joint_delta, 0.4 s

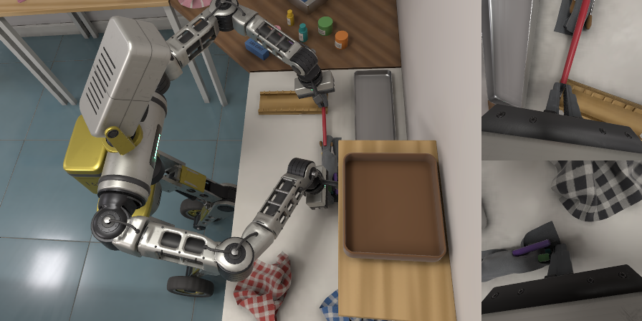R joints 82 13 -95 77 65 -73 69, 551 -22 16, 34 0 -94, -1 -100 0, 0. L joints 92 54 -99 92 82 -72 -47, 527 290 63, 24 0 -97, -97 -5 -24, 9. Torso joints 327. Base. Camera 549 -502 1222, -20 44 -88, 98 10 -17

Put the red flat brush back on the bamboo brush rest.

R499499499498500501499500 L500518502510502504488498
